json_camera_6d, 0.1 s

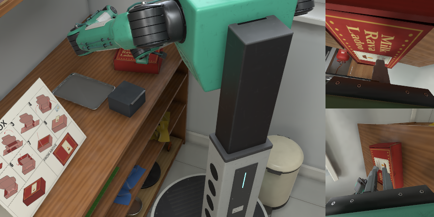R -70 -246 1749, 10 -6 99, -9 99 7, 13. L -105 -287 1887, 69 63 37, 23 -67 71, 0. Base. Camera 1999, -1 -72 -69
{"right": {"position": [-0.070, -0.246, 1.749], "rotation": [0.990, 0.099, -0.097, -0.092, 0.993, 0.072], "gripper": 0.013}, "left": {"position": [-0.105, -0.287, 1.887], "rotation": [-0.690, 0.401, 0.603, 0.229, -0.668, 0.708], "gripper": 0.000}, "base": [0.000, 0.000, 0.000]}

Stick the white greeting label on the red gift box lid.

{"right": {"position": [-0.071, -0.245, 1.748], "rotation": [0.990, 0.099, -0.101, -0.092, 0.993, 0.070], "gripper": 0.013}, "left": {"position": [-0.108, -0.272, 1.875], "rotation": [-0.689, 0.402, 0.603, 0.230, -0.669, 0.707], "gripper": 0.000}, "base": [0.000, 0.000, 0.000]}
